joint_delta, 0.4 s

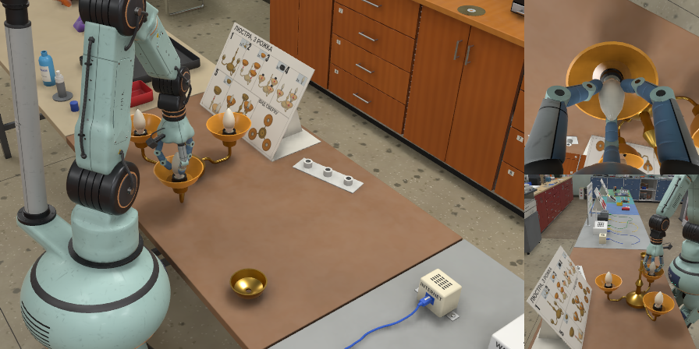R joints -22 3 138 -5 34 -43, 272 116 137, -1 0 -100, 36 93 0, 29, tips 0 -22 147, 19 11 147, -20 11 146. Torso joints 287. Base. Camera -629 -1047 1150, 59 56 -58, 69 -72 0

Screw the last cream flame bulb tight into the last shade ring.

R504499501504497999485t500513494i481490490m515491492
